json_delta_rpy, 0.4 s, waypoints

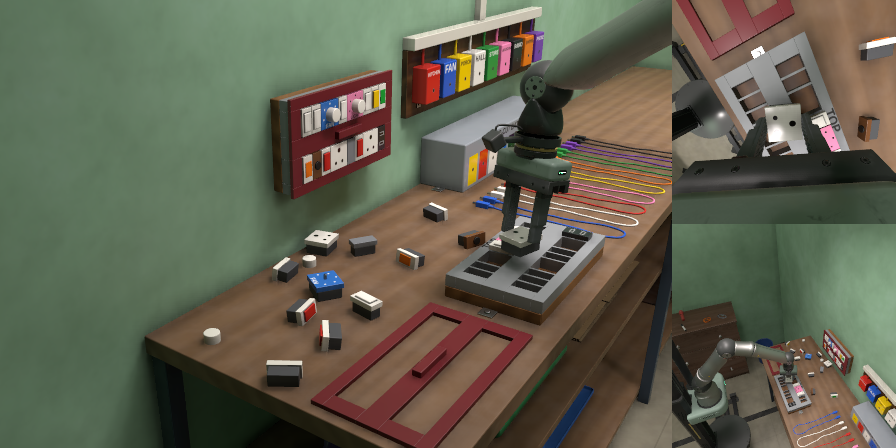R 571 -92 100, 3 13 -99, 94 -35 -2, 45. Base. Camera 199 909 546, 55 -74 -39, -81 -59 -1

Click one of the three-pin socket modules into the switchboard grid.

{"arm": {"position": {"x": -40.9, "y": -21.8, "z": -16.4}, "rotation": {"roll": 1.8, "pitch": -2.4, "yaw": 19.6}, "grip": 0.32}, "base": {"forward": 0.0, "left": -0.2, "turn_left": 0.0}}
